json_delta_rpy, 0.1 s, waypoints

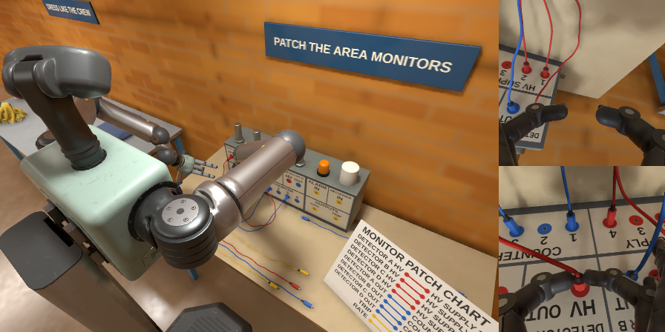R 629 9 172, 60 8 -80, -5 100 6, 7, tips 0 -17 130, 23 79 145, 0 9 132, -23 78 145. L 487 282 212, 56 12 -82, -27 96 -5, 27, tips 0 23 129, 23 -100 131, 0 -22 130, -23 -103 129. Base. Camera -71 -537 1071, 55 49 -68, 59 -80 -9

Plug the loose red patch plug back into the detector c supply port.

{"right": {"position": {"x": 3.2, "y": 0.2, "z": -1.7}, "grip": 0.00, "thumb": {"thumb_x": 0.0, "thumb_y": 11.0, "thumb_z": -6.6}, "index": {"index_x": 0.0, "index_y": -1.4, "index_z": 0.3}, "middle": {"middle_x": 0.0, "middle_y": -16.9, "middle_z": -11.3}, "ring": {"ring_x": 0.0, "ring_y": -0.1, "ring_z": 0.1}}, "left": {"position": {"x": 0.7, "y": -0.3, "z": -0.2}, "rotation": {"roll": -0.3, "pitch": -0.2, "yaw": -0.8}, "grip": 0.22, "thumb": {"thumb_x": 0.0, "thumb_y": 0.6, "thumb_z": 0.1}, "index": {"index_x": 0.0, "index_y": -3.5, "index_z": -3.4}, "middle": {"middle_x": 0.0, "middle_y": -0.5, "middle_z": 0.7}, "ring": {"ring_x": 0.0, "ring_y": -0.9, "ring_z": 0.0}}}
